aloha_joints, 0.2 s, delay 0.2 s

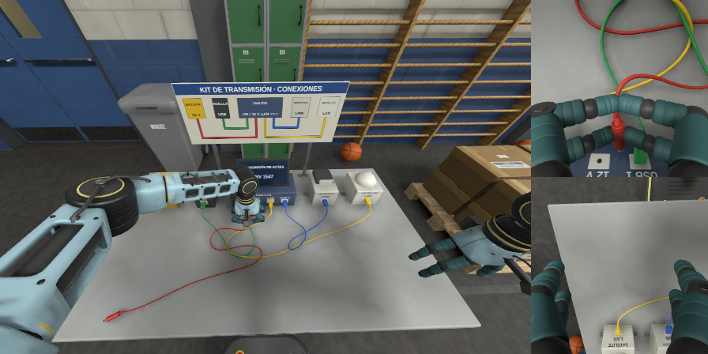R joints 97 115 -95 133 89 -93 -72, 282 -430 204, 1 0 -100, 0 100 0, 112, tips 19 -66 131, 19 66 131, -19 67 131, -19 -66 131. L joints 80 18 -104 76 85 -72 -28, 499 57 48, -1 1 -100, -3 100 1, 0, tips 19 5 106, 19 -6 106, -19 -11 107, -19 10 107. Torso joints 735. Base. Camera 135 -3 639, 71 -1 -70, -1 -100 0
[1.400, 0.306, -1.823, 1.331, 1.478, -1.249, -0.481, 0.00, 0.019, 0.005, 0.106, 0.019, -0.006, 0.106, -0.019, -0.011, 0.107, -0.019, 0.010, 0.107, 1.695, 2.005, -1.658, 2.322, 1.548, -1.619, -1.248, 1.00, 0.019, -0.066, 0.131, 0.019, 0.066, 0.131, -0.019, 0.067, 0.131, -0.019, -0.066, 0.131, 0.735, 0.000, 0.000, 0.000]

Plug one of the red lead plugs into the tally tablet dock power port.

[1.327, 0.120, -1.794, 0.984, 1.497, -1.229, -0.741, 0.00, 0.019, -0.006, 0.098, 0.019, 0.009, 0.093, -0.019, 0.005, 0.092, -0.019, -0.006, 0.092, 1.696, 2.006, -1.657, 2.324, 1.549, -1.619, -1.247, 1.00, 0.019, -0.066, 0.131, 0.019, 0.066, 0.132, -0.019, 0.067, 0.131, -0.019, -0.066, 0.131, 0.735, 0.000, 0.000, 0.000]
